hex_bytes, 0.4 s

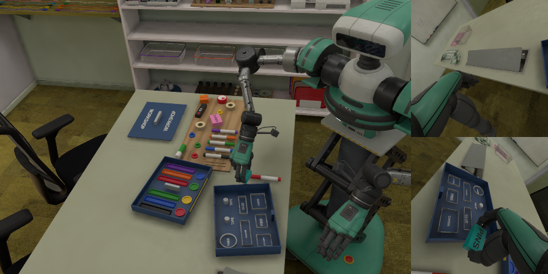R 88 1100 1114, 1 100 0, -45 1 -89, 51, tips 16 14 125, 24 81 125, 7 80 126, -10 42 56, -22 42 51. L 307 951 685, -1 100 -1, 79 1 62, 96, tips 15 12 123, 21 -106 124, 4 -106 125, -13 -107 122, -28 -104 102. Base. Camera 1196, -4 63 78, 100 6 0

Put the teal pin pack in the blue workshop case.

B4FB9580E80F7F84C09DA800800800800800800800800800800800800800800800800800800800800800000800800800800800800800800800800800800800800800800800800
